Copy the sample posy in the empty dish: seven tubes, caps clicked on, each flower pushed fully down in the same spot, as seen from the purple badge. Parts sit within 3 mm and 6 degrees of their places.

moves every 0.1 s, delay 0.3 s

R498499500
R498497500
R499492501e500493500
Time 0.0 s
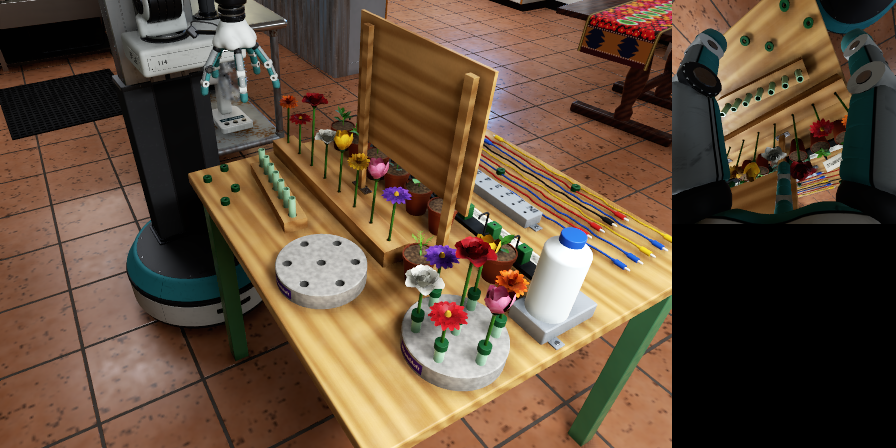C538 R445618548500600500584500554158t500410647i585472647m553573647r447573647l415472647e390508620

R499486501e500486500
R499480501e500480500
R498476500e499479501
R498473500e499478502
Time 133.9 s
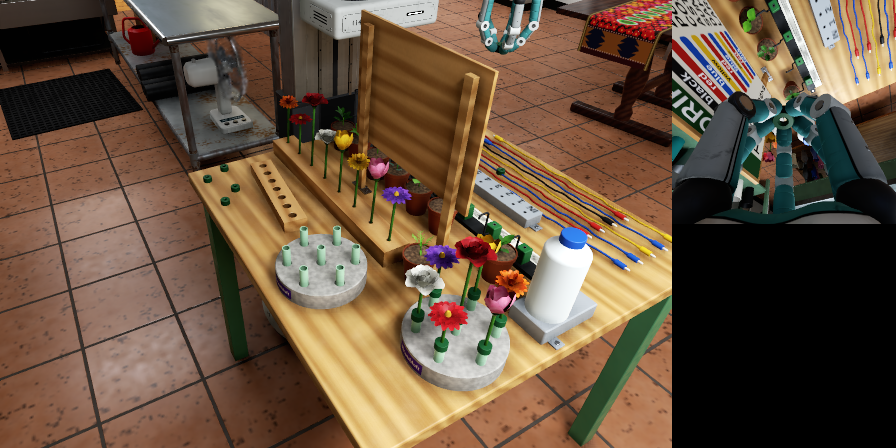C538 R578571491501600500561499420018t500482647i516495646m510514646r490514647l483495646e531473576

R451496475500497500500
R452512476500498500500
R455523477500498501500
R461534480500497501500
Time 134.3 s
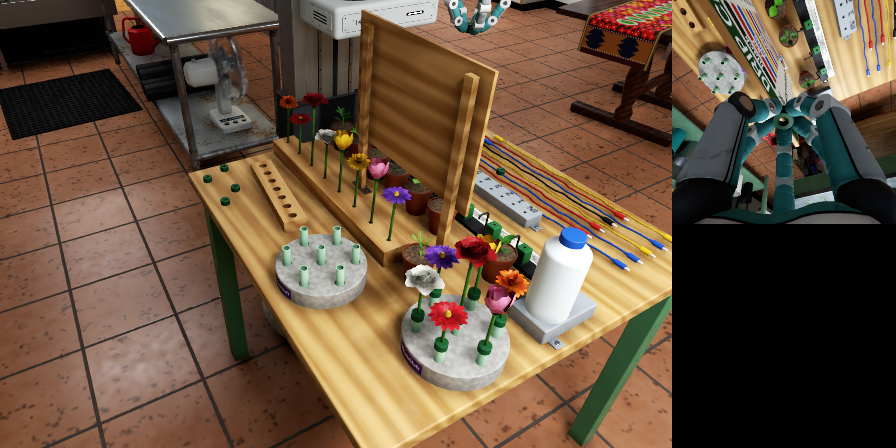C538 R559563481501600500564500423018t500482647i516495646m510514646r490514647l483495646e526473573

R467540482
R471545485499498500500
R474548486499497500500
R476549487
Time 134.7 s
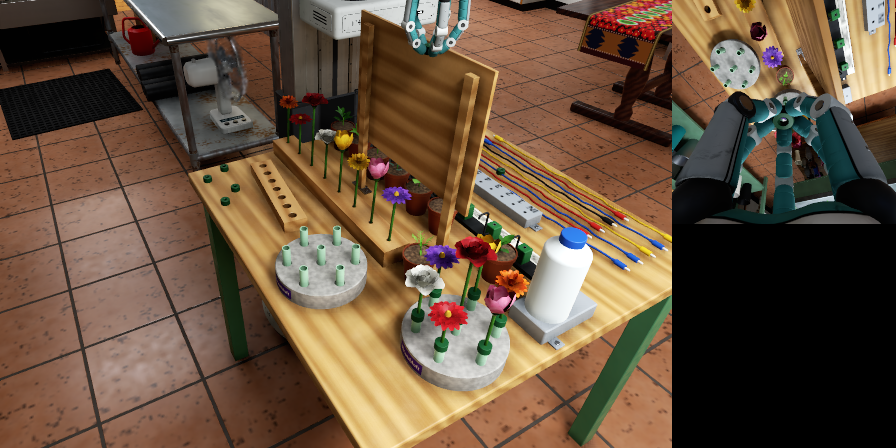C538 R543572472501600501566500425018t500482647i516495646m510514646r490514647l483495646e523476566

R478549487499498500500
R479550487499498500500t499510495i487504493r509486491
R480550487499497501500
R480550487
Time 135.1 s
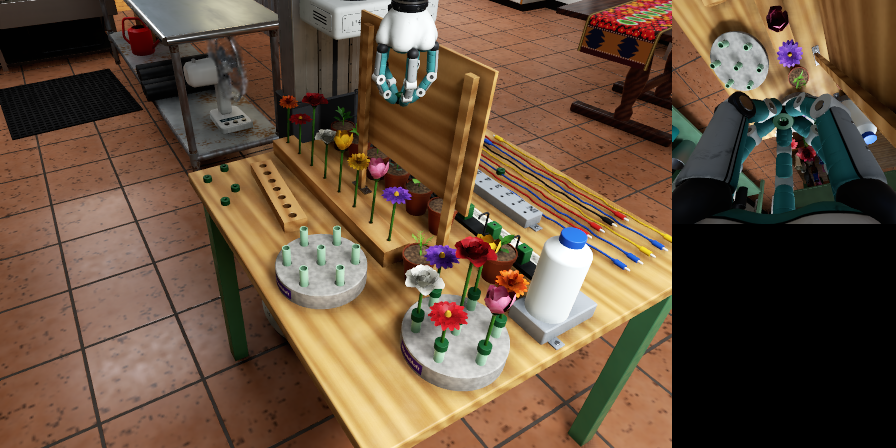C538 R531592466501600501569500427018t500482647i516495646m510514646r490514647l483495646e521483555

R481550488499498500500
R481551489499498500500
R482551489499497500500
R485551491
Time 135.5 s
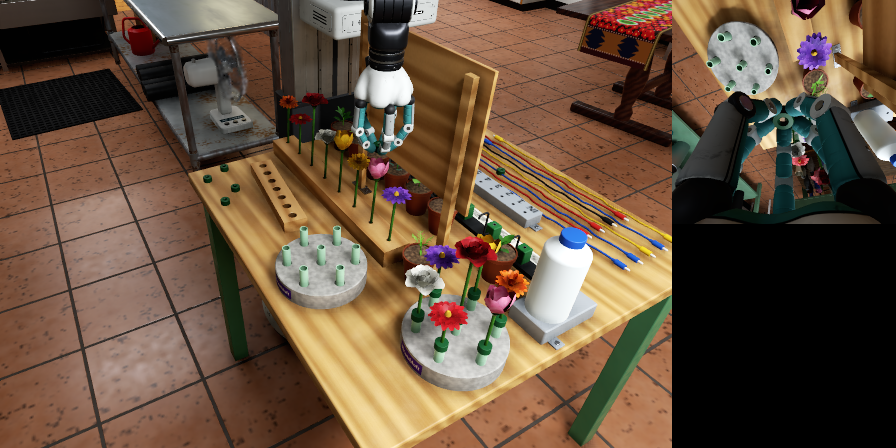C538 R522617459500600501571500430018t500482647i516495646m510514646r490514647l483494646e517497540

R489548494500499500500
R495539497500499500500
R498527499499499500500
R499513501
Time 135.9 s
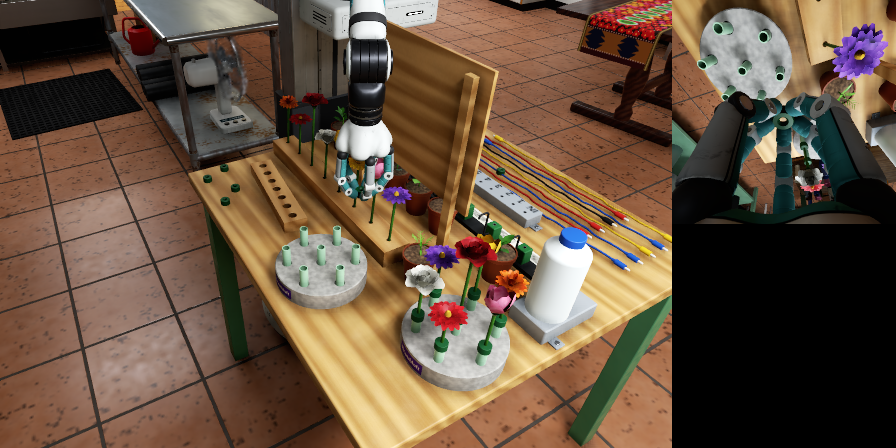C538 R515636455501600501574500432018t500482647i516495646m510514646r490514647l483494646e515508532

hold
hold
hold
hold
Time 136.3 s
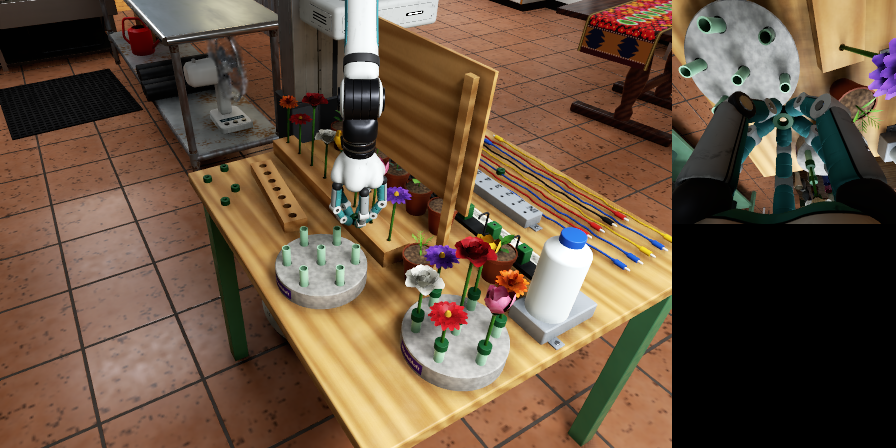C538 R514649453501600501574500433018t500482647i516495646m510514646r490514647l483494646e514516528

R501499502
R502499502
hold
R500499501
hold
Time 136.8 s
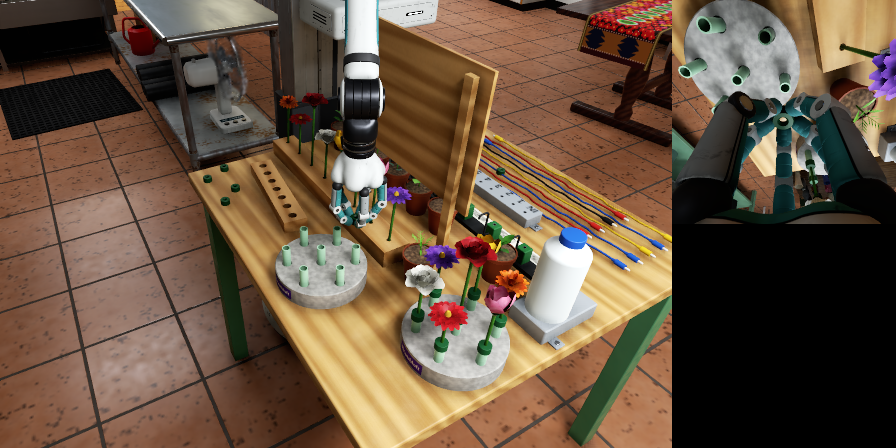C538 R514649454501600500574500433018t500482647i516495646m510514646r490514647l483494646e514516528

hold
R500510502t499516491i480507487m488484488r514480485l521505487
R500522502t499523486i471510479m483476480r519473476l530508479
R500530502t499523485i471510478m483476479r520472475l530508478
R500531501t499523485
R500526502t499523485m483477480r520473475
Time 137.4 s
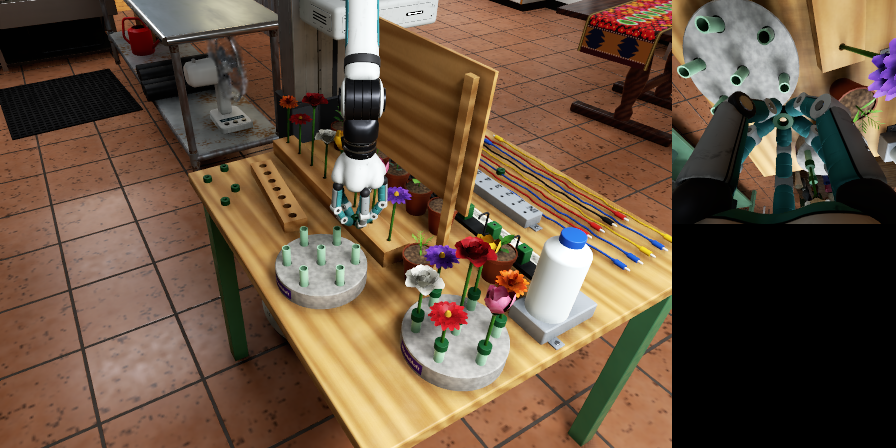C538 R514652454501600501574500433017t500482647i515495646m509513646r490513647l483494646e514519526

R500518502t499523485
R500512501t499523485i472509479
R500511502t499523485m483478480
R500510502t499523485
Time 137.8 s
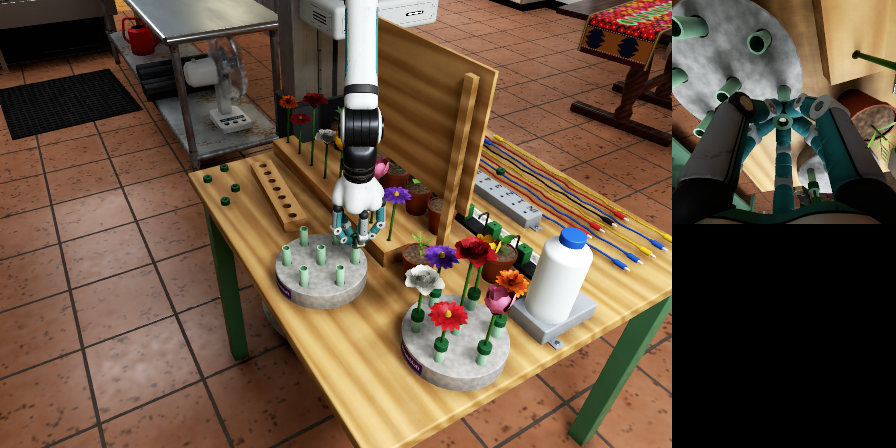C538 R514664454501600501574500433017t500483646i515495646m509512646r490513647l483494646e514527523

R500510503t499523485
R500510503t499523485
R500513504t499522486
R500512504t500523486i471509478m482476479r520474477l529510479
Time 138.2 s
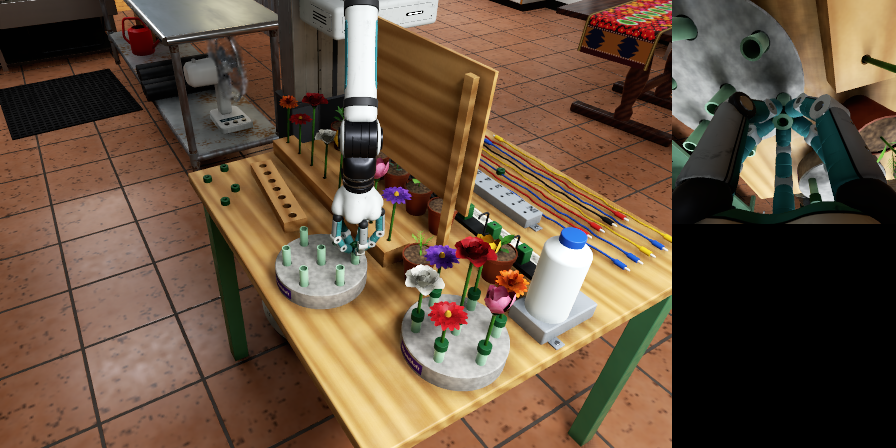C538 R514668454501600500574500433017t500483646i515495646m509512645r490513646l483494646e514530523

hold
hold
R499506502
R499501500t500517490i477507485m486481485r516479484l523507485
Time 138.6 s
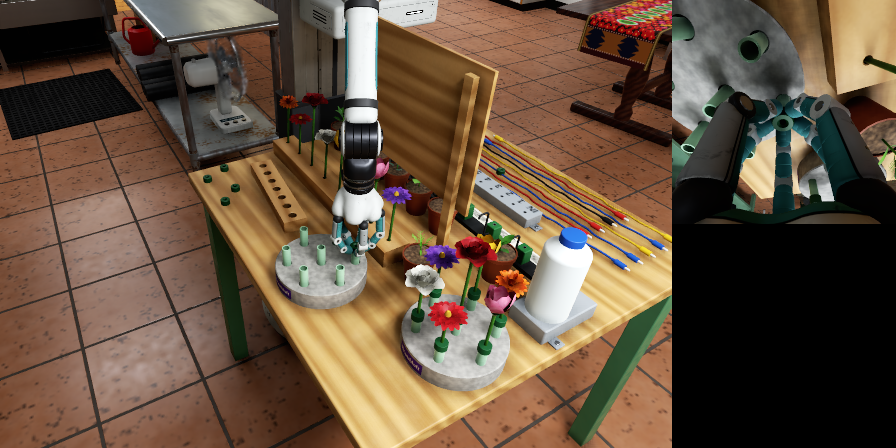C538 R514669454500600499574499433016t500483646i515495645m509512645r490513646l483495645e514531522

R500501500t500506497i492503496m495493496r506492496l508502496
R500501501500500500500t500499500i500501500m499500500r500499500l501500500
Ri500500499m500500499r499500500l499500500
Ri500500499m500500499
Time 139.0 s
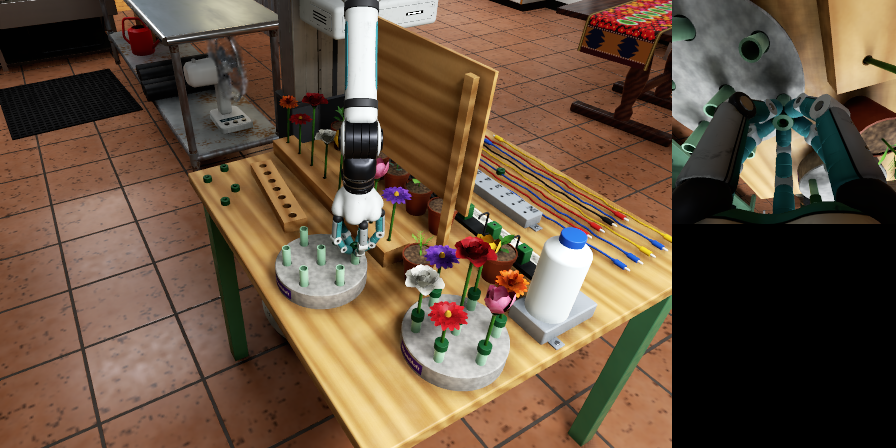C538 R514669454500600500574500433017t500483646i515495646m510512646r490514647l483495646e514530522

Rt500500499i500500499m500500499r500500499l500500499
Rt500497500i502499500m501502500r499502499l498499500
Rt500496500i503499500m502502500r498502499l497499500
Rt500497500i503499500m502502500r498502499l497499500
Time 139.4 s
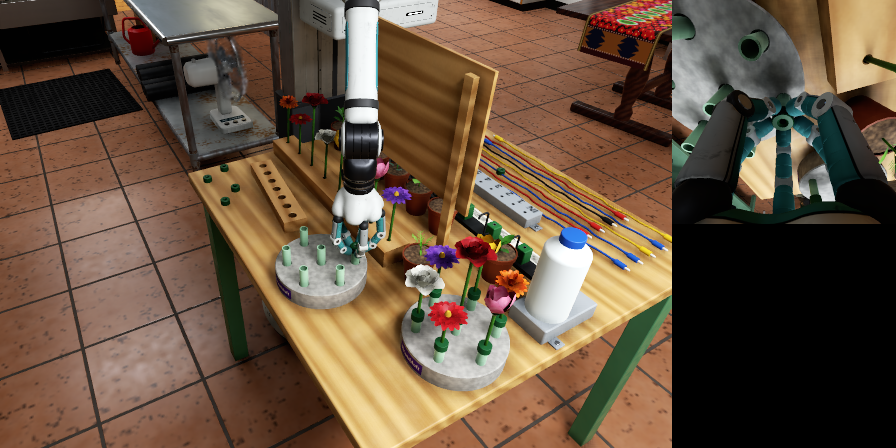C538 R514669454500600500574500433021t500481646i517494646m511514646r488515647l481495646e514530522

Rr498503500l499499500
R500496501t500499500i503499501m501503501l499499500
R500486501t500495500i506498501m503505501r497505500l496498500
R500473501i506498501m504506501l495498501
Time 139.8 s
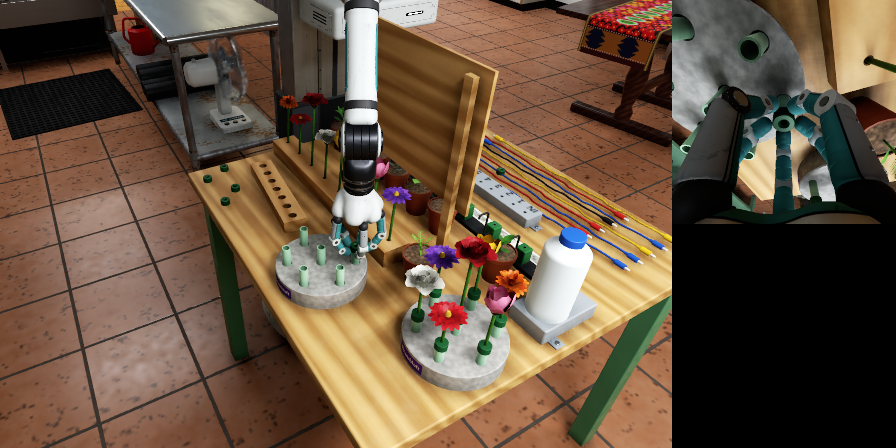C538 R514669454500600500574500433027t500478646i519494646m512516646r487517646l478494646e514531522

R501459503t500496500
R503450505
R506445508
R508445511i501500500
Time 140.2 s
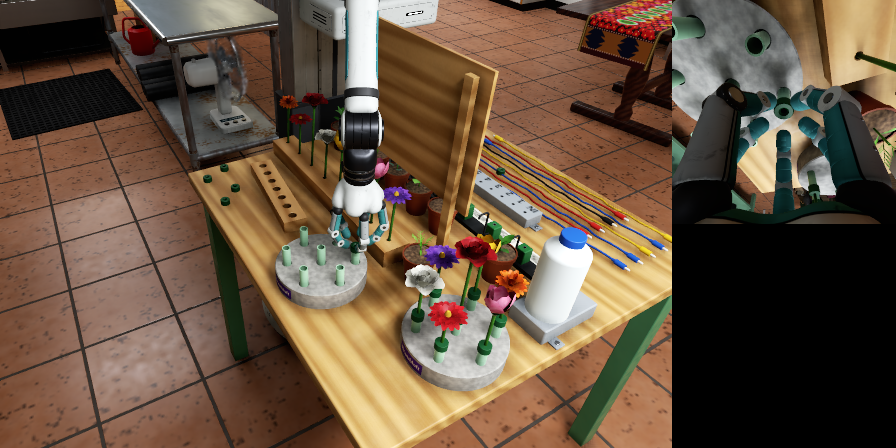C538 R514662454500600500574500433037t500473646i525492647m515521646r484521646l475492646e514526524

R511445515
R512446517
R513446517
R513447517
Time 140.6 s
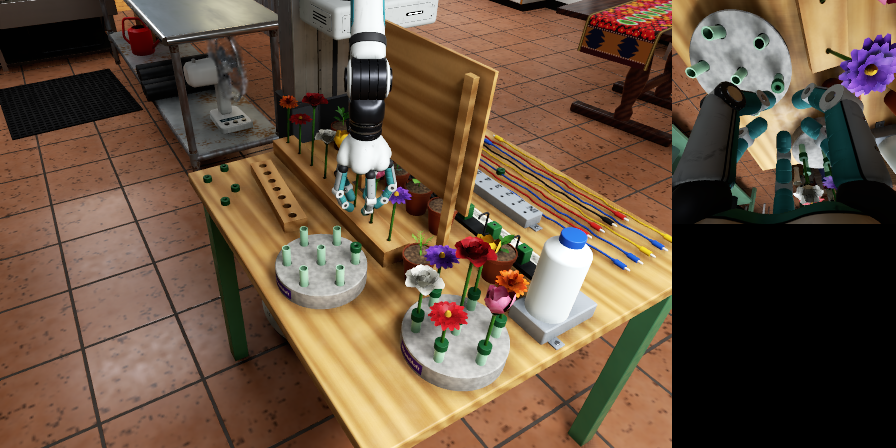C538 R518636459500600500574500433040t500472646i526491647m517523647r484522646l474492647e516504534

R513447518
R513447518
R513447518501499500500
R513447518
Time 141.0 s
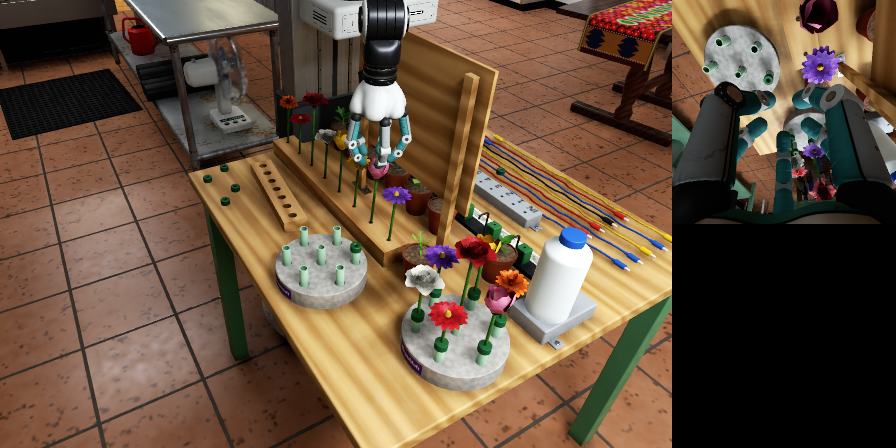C538 R523614466500600500574500433040t500472646i527491647m517523647r484522646l474491647e518489547

R514448519
R515448519
R517449520
R519451522
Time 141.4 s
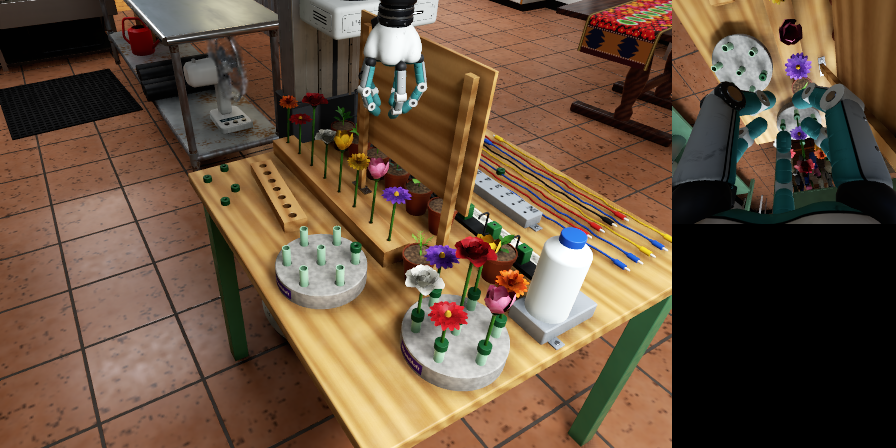C538 R528594472500600500575500434040t500472646i527491647m517523647r484522646l474491647e519481558

R523455525
R527460528
R533470531
R538480534
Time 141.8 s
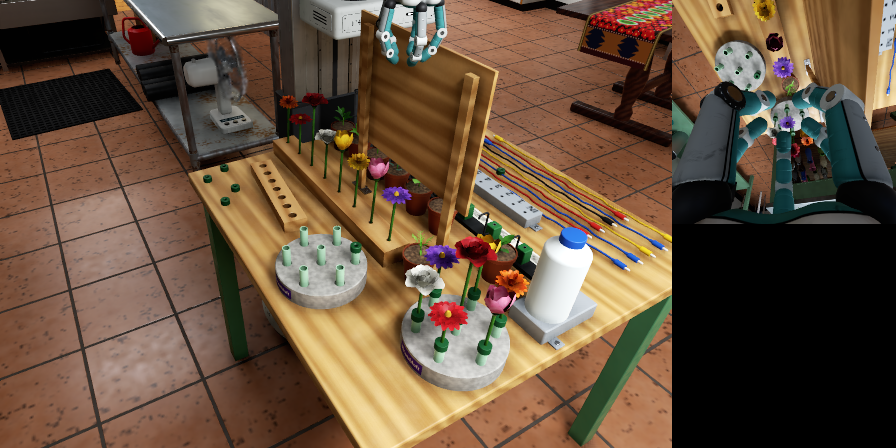C538 R536573481500600500575500434040t500472646i527491647m517523647r484522646l474491647e520473573

R541493536
R541504536
R539515535
R537524533
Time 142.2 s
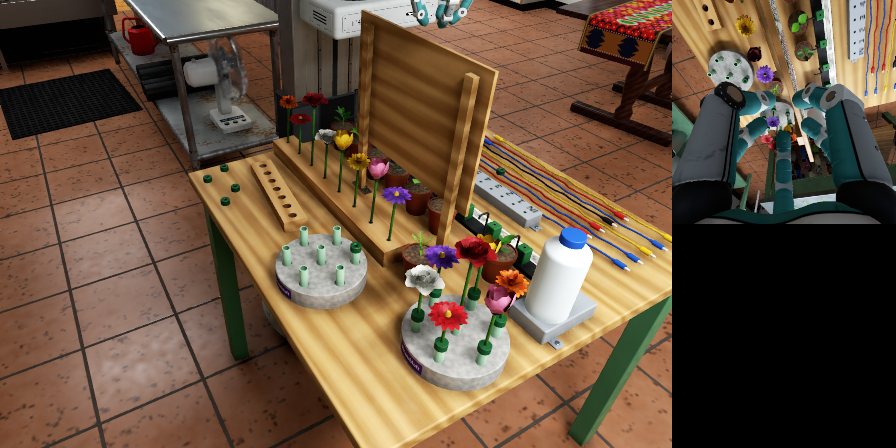C538 R554562496500600500575500434040t500472646i527491647m517523647r484522646l474491647e522468588

R533532531
R530536529500499499500
R527539527
R525542526
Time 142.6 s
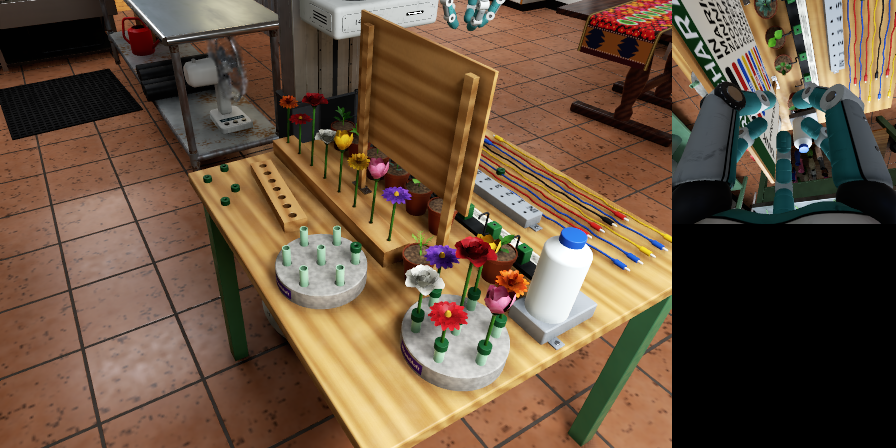C538 R570572510499600500575501434040t500472646i527491647m517523647r484522646l474491647e524468591

R524544525
R523544525
R523544524
R522544524
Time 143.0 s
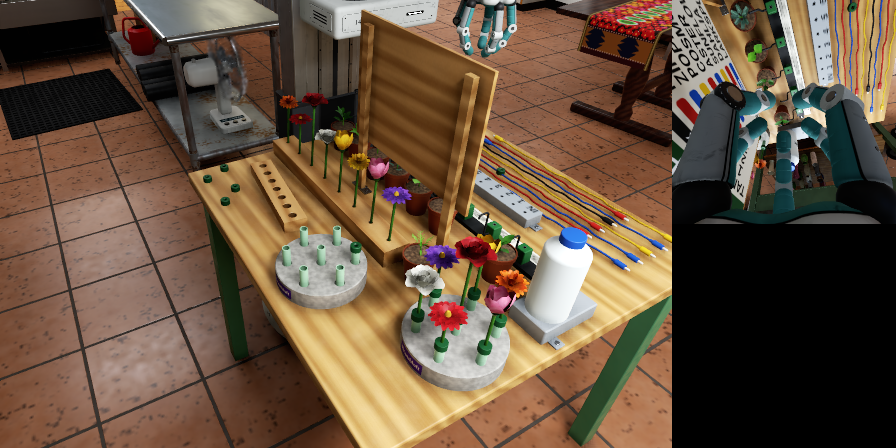C538 R582590521500600500575500434040t500472646i527491647m517523647r484522646l474491647e531469587

R522545524
R522544524
R522544524
R522544524
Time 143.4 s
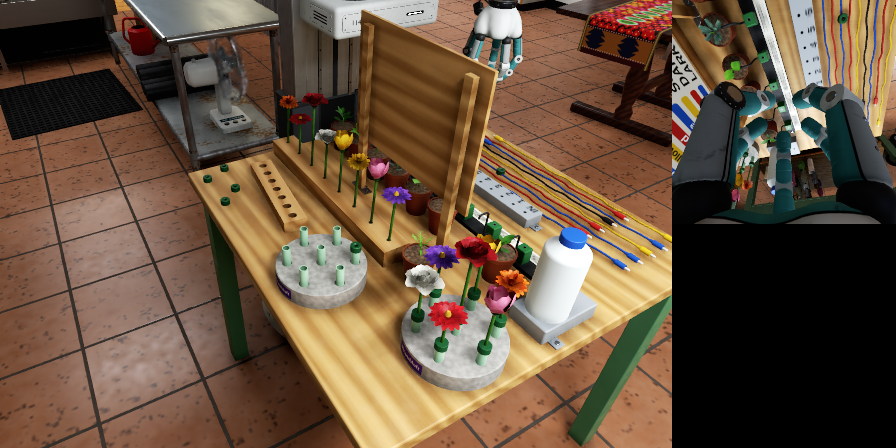C538 R593609531499600500575500434040t500472646i527491647m517523647r484522646l474491647e542474581

R522544524
R522544524
R522545524
R523545524
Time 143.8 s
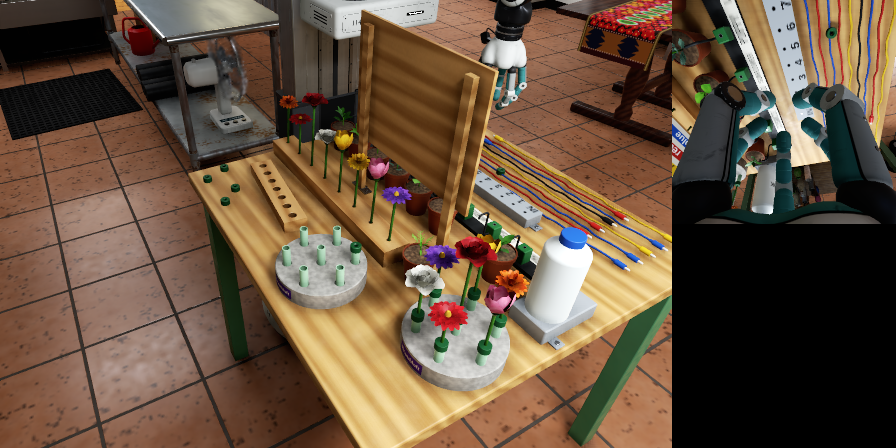C538 R603628541500600500575500434040t500472646i527491647m517523647r484522646l474491647e556482577

R522545524500499499500
R522545523
R521545522
R520546522
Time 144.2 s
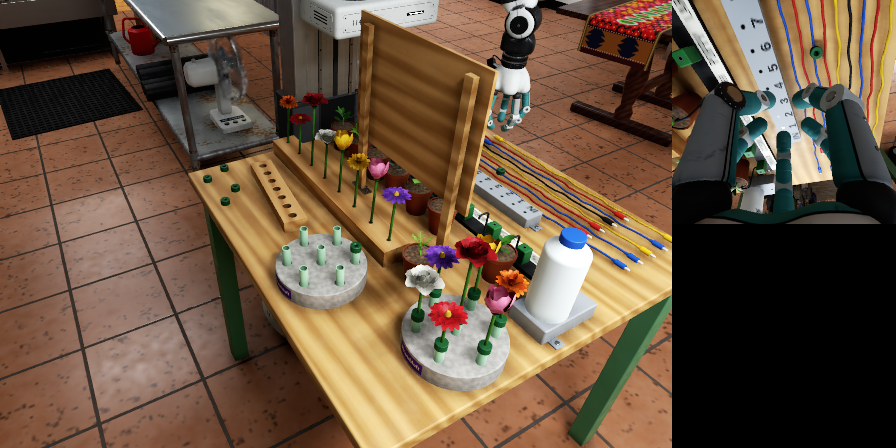C538 R613648551499600500575500434040t500472646i527491647m517523647r484522646l474491647e572495575

R517547519
R513546514
R507537508
R502526504
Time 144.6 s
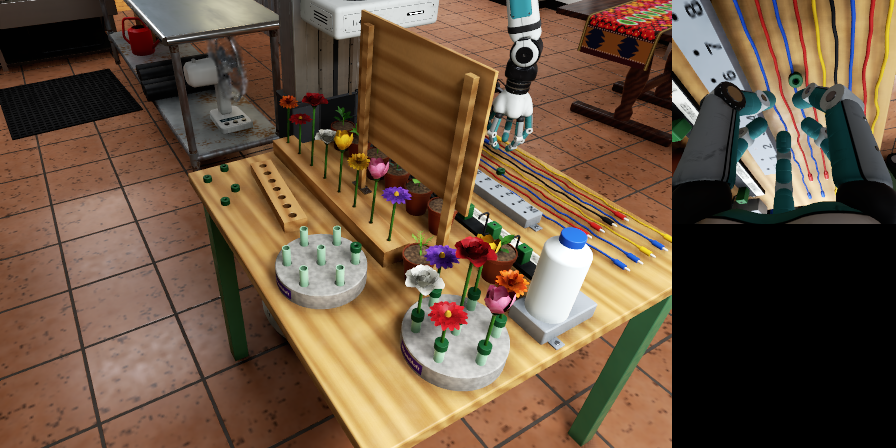C538 R621666560500600500576500435040t500472646i527491647m517523647r484522646l474491647e583507576

R499513501
hold
hold
hold
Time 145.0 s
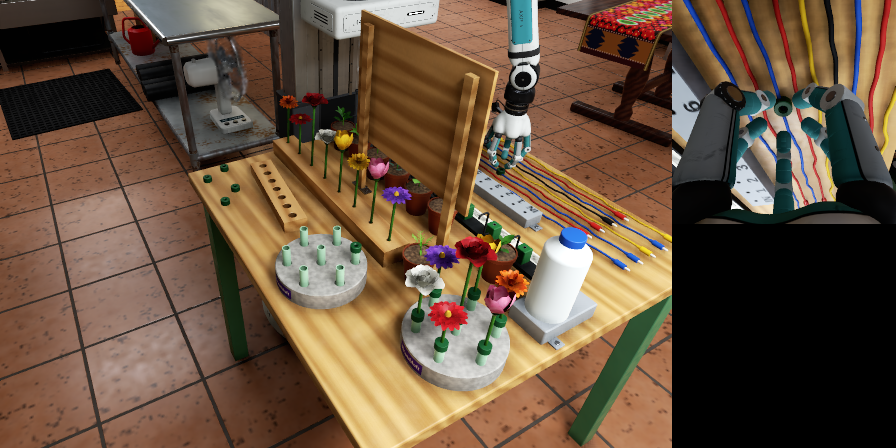C538 R624681563500600500576500435040t500472646i527491647m517523647r484522646l474491647e591523576

hold
hold
hold
R498499500
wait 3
R499505498
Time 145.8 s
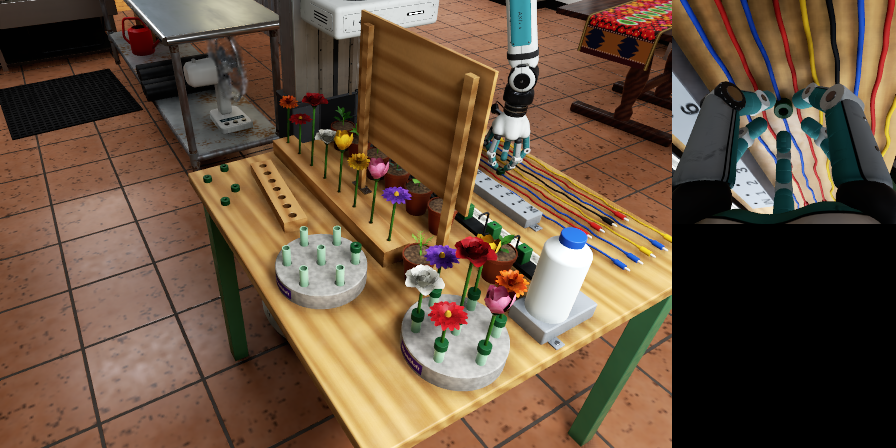C538 R624681562500600500576500435040t500472646i527491647m517523647r484522646l474491647e591523576

R499511497
R499514498
R499512499
R499506500500500500500
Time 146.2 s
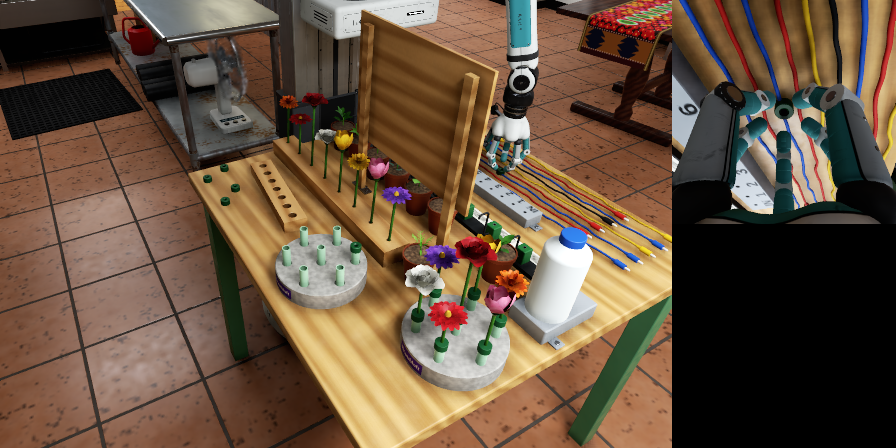C538 R624683562500600500576500435040t500472646i527491647m517523647r484522646l474491647e592525575

hold
R499499501
Rt500501500i498501500m499498500r501499500l502501500
Rt500504500i495502500m497496500r503497500l505502500
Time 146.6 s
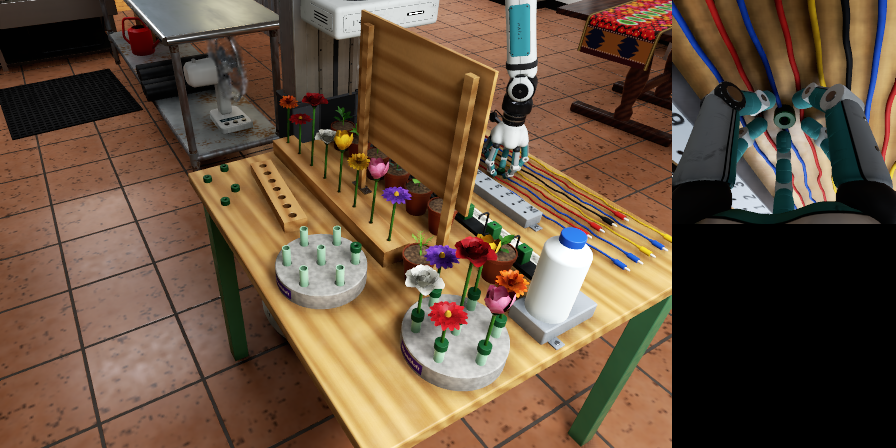C538 R624687561500600500576500435040t500472646i527491647m517523647r484522646l474491647e593528574

Rm497496500
Rt500504500i495501500m497496500r503497500l506502500
Rt500504500i495501500m497496500r502496500l506502500
Rt500504501i495501500m497496500r502496501l506502500
Rt500504500i495502499m497496499r502496500l506502499
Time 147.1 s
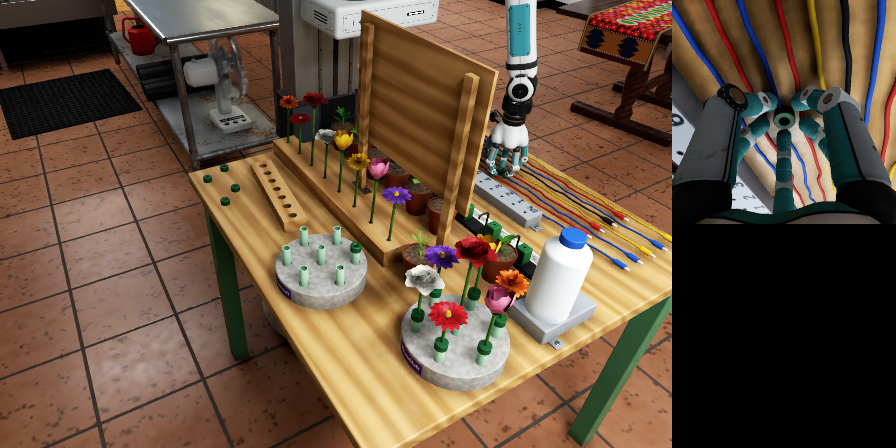C538 R624687561500600500576500435033t500475646i523493647m515520647r486520646l477493647e593528575

Rt500505500i494502500m496495500r503496500l506502500
Rt500506500i499500500m499499500r504495500l501500500
Rt500505500r501500499l501500499
Rt500503498i493502496m496495496r503496497l507502496
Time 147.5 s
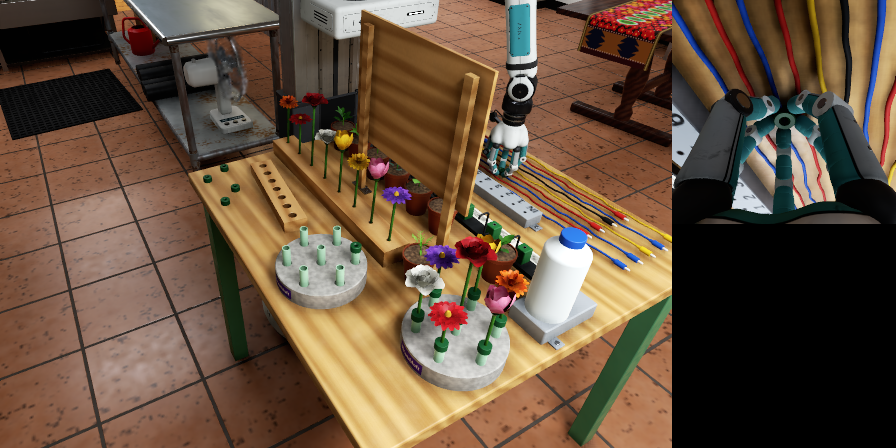C538 R624687561500600500576500435023t500481647i518494647m511516647r488516647l483495647e593528575

Rt500506496i487504494m493490494r506491494l513504494
Rt500509494i483506491m490486491r509487492l517505491
hold
Ri485506491
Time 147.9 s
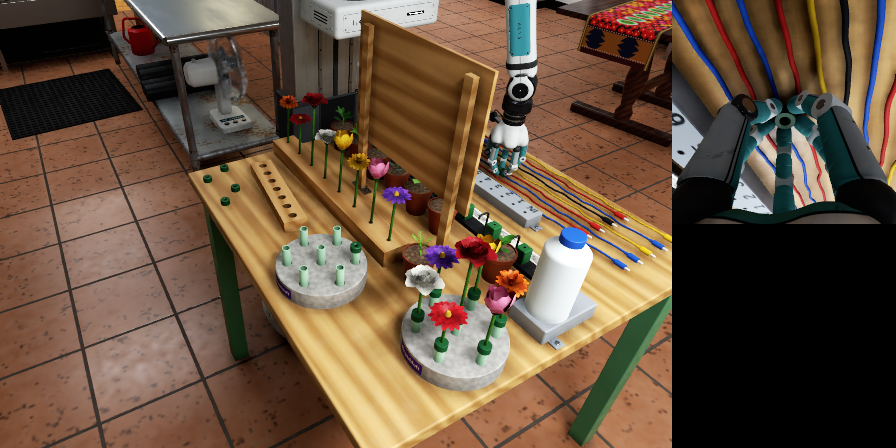C538 R624687561500600500576500435021t500483648i518494647m511516647r489515647l483495647e593528575

Rl515506491
Rm492487492
hold
hold
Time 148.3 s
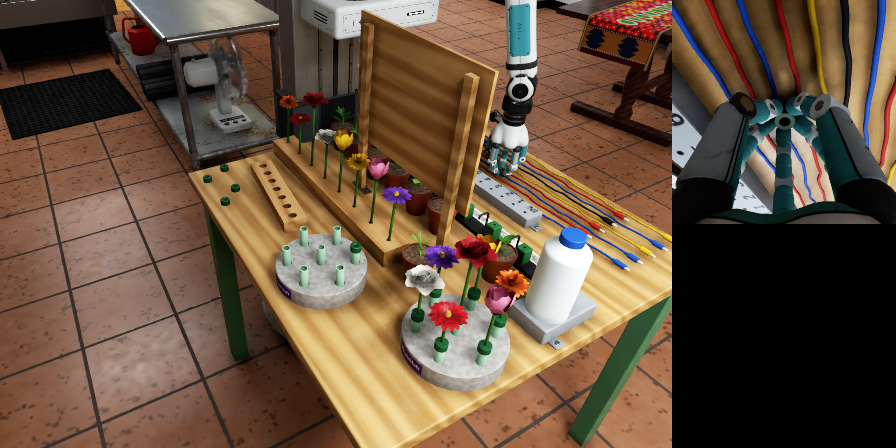C538 R624687561500600500576500435019t500484646i516494647m510515647r489514647l484495647e593528575

R498487500
R497473499
R493459495
R487453490
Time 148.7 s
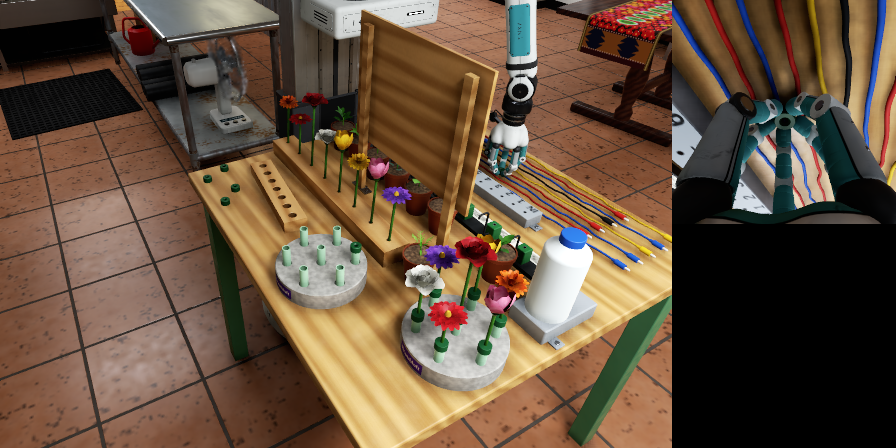C538 R624685561500600500576500435019t500484646i516494647m510515647r489514647l484495647e592526575

R481450485
R476452483
R475453482
R475454481
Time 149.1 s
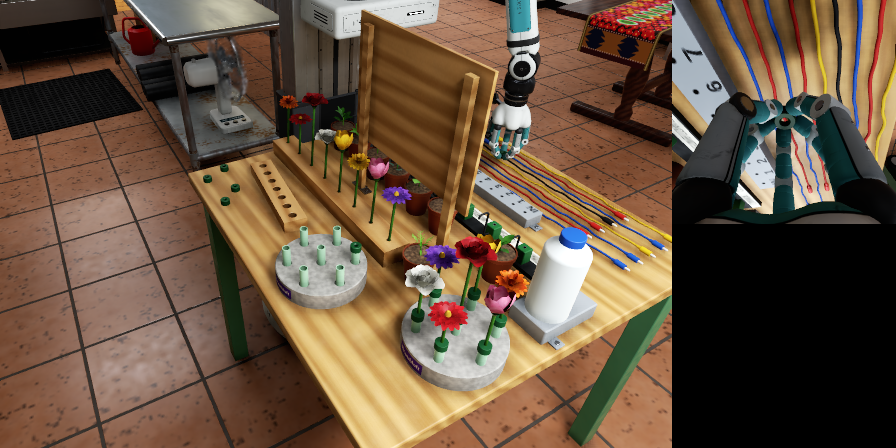C538 R620667558500600500576500435019t500484646i516494647m510515647r489514647l484495647e584510574

R474454481
R473454481
R474454480
R474454480
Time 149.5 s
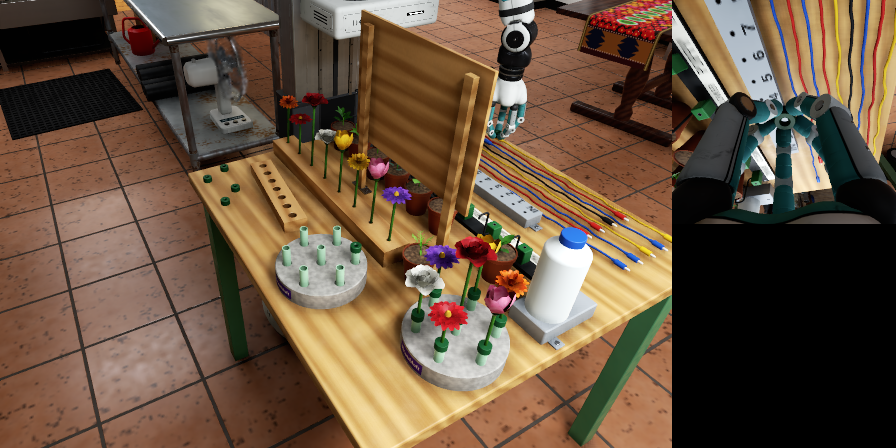C538 R609647550501600500576500435019t500484646i516494647m510515647r489514647l484495647e569493574

R474455480
R474455480
R474454480
R473454481i486507492m493486492r510489492l515507491
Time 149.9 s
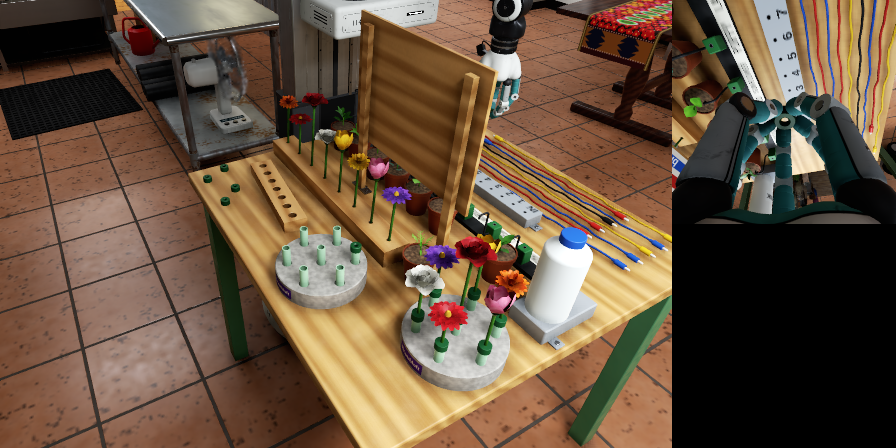C538 R600630542501600500576500435019t500484646i516494647m510515647r489514647l484495647e557483576

R473454481
R474455480
R474455480
R474455479
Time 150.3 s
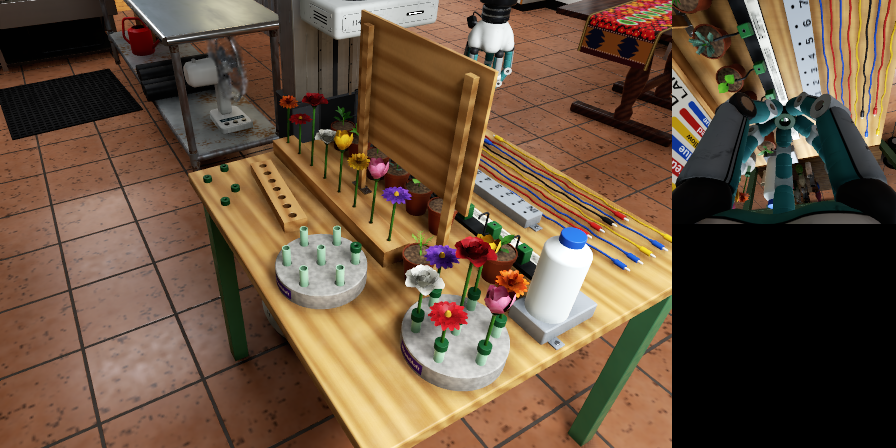C538 R587608533501600500576500435019t500484646i517495647m511514647r490515647l484496647e538472584

R473454479
R472455480m491487492r508488492l515505491
R472456479
R471457478
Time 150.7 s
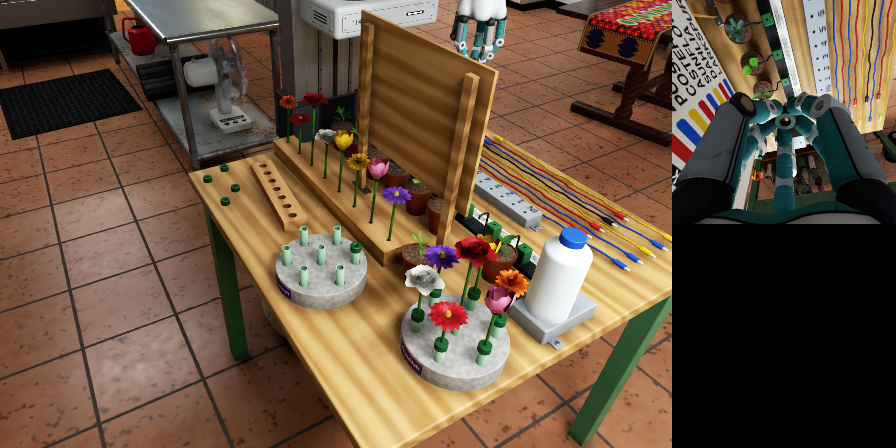C538 R576589524501600500576500435019t500484646i517495647m511514647r490515646l484496647e527468591

R469460477500499501500
R466464476
R462471473
R458479470
